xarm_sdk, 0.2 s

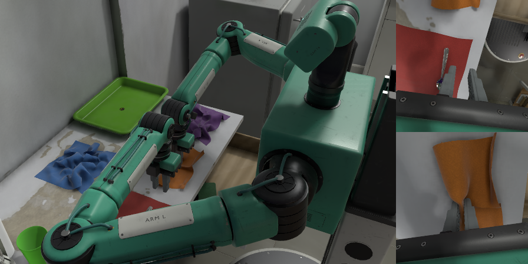R 477 -95 768, 0 -1 -100, -100 1 0, 8. L 423 116 872, 0 0 -100, -100 0 0, 22. Base. Camera 14 796 1692, 31 -72 -62, -91 -40 1
right.set_servo_cartesian([476.6, -95.0, 768.5, -179.9, -0.4, -90.6])
right.set_gripper_position(66)
left.set_servo_cartesian([422.5, 116.0, 871.7, 180.0, 0.2, -90.2])
left.set_gripper_position(172)
base.move(0.0, 0.0, 0.0)

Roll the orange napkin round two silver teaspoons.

right.set_servo_cartesian([481.0, -94.9, 783.7, -177.9, -0.4, -90.6])
right.set_gripper_position(61)
left.set_servo_cartesian([422.2, 116.0, 871.9, 180.0, 0.2, -90.2])
base.move(0.2, 0.0, 0.0)
